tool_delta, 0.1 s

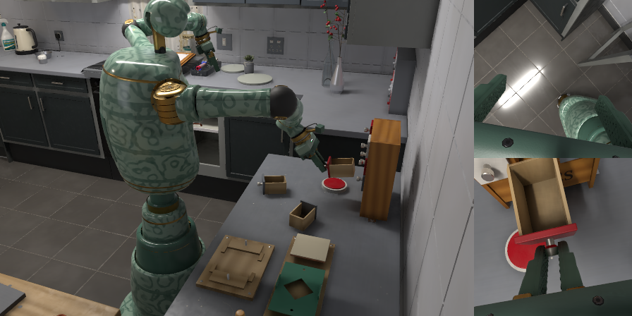R 294 695 1267, 59 78 -21, -34 0 -94, 14. L -114 480 1863, 33 94 8, 27 -1 -96, 110. Base. Camera 807, -1 46 89, 100 2 0

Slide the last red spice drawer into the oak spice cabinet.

R504500504500500500486 L500500500 B500500500
